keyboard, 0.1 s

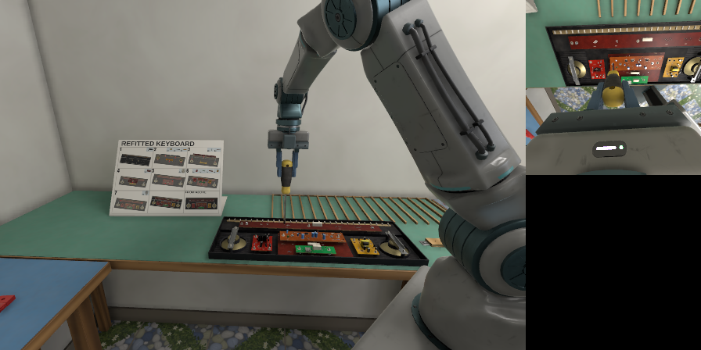R 70 217 706, -1 100 -2, 100 1 1, 31. Base. Camera 445, 0 30 95, 100 -1 0

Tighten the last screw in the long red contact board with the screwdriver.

> a7 r1 w5 q12 x9
